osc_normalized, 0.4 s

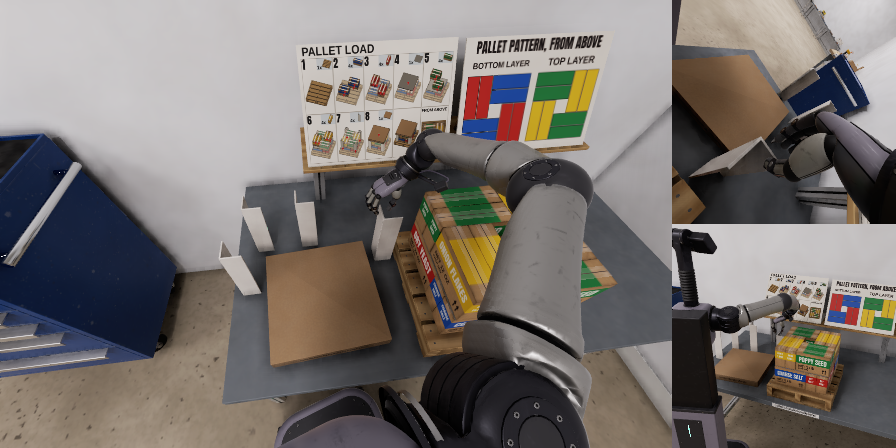R 503 -330 236, 0 0 -100, 11 99 0, 24, tips 12 21 104, 17 57 106, 3 58 106, -10 59 102. Base. Head -23 53. Camera 119 -31 788, 56 -23 -80, -39 -92 0

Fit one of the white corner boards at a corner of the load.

[0.002, 0.001, -0.060, 0.000, 0.000, 0.000, 0.39, 0.000, 0.000, 0.000, 0.000, 0.000, 0.000, 0.000, 0.000, 0.000, 0.000, 0.000, 0.000, 0.000, 0.000, 0.000, 0.000, 0.000]
